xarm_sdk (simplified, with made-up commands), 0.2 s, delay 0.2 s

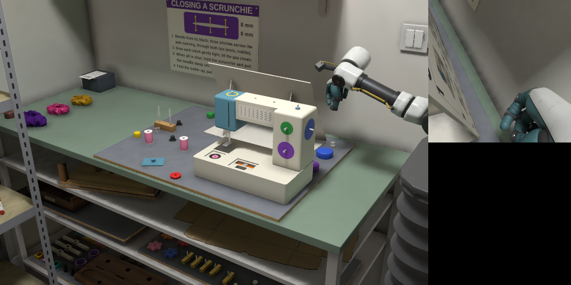R 527 -481 967, 9 4 -99, 60 -80 2, 14, tips 18 27 106, 17 67 108, 6 43 74, -10 40 66, -21 39 59. Base. Camera -50 1004 1570, 53 -74 -42, -82 -57 -2
arm.set_servo_cartesian([526.6, -481.5, 966.8, 178.8, -5.7, 36.9])
arm.set_gripper_position(120)
arm.move_thumb(17.6, 26.6, 106.5)
arm.move_index(17.5, 67.2, 108.0)
arm.move_middle(6.3, 43.2, 74.2)
arm.move_ring(-9.5, 39.9, 65.7)
arm.move_little(-21.5, 39.4, 59.2)
base.move(0.0, 0.0, 0.0)

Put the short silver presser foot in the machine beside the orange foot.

arm.set_servo_cartesian([517.9, -517.6, 883.7, 180.0, -11.1, 35.5])
arm.move_index(17.5, 67.2, 107.9)
arm.move_middle(6.2, 43.4, 73.7)
arm.move_ring(-9.5, 39.8, 65.7)
arm.move_little(-21.4, 39.5, 59.3)
base.move(-0.1, -0.1, 0.0)
